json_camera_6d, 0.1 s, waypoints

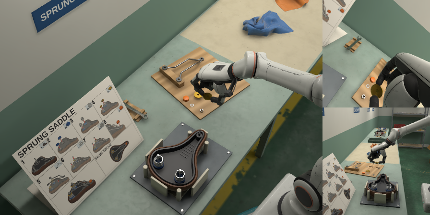R 178 -38 1502, -3 61 80, -77 -52 37, 17, tips 24 39 155, 25 91 157, 9 64 89, -14 60 80, -31 59 72. Base. Camera 1256, -1 -63 -77
{"arm": {"position": [0.178, -0.038, 1.502], "rotation": [-0.637, 0.603, -0.480, -0.770, -0.519, 0.370], "gripper": 0.017, "thumb": [0.024, 0.039, 0.155], "index": [0.025, 0.091, 0.157], "middle": [0.009, 0.064, 0.089], "ring": [-0.014, 0.060, 0.080], "little": [-0.031, 0.059, 0.072]}, "base": [0.000, 0.000, 0.000]}

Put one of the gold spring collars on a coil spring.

{"arm": {"position": [0.144, 0.026, 1.431], "rotation": [-0.448, 0.687, -0.572, -0.893, -0.368, 0.258], "gripper": 0.002, "thumb": [0.024, 0.045, 0.153], "index": [0.025, 0.086, 0.155], "middle": [0.009, 0.064, 0.089], "ring": [-0.014, 0.060, 0.080], "little": [-0.030, 0.058, 0.073]}, "base": [0.000, 0.000, 0.000]}
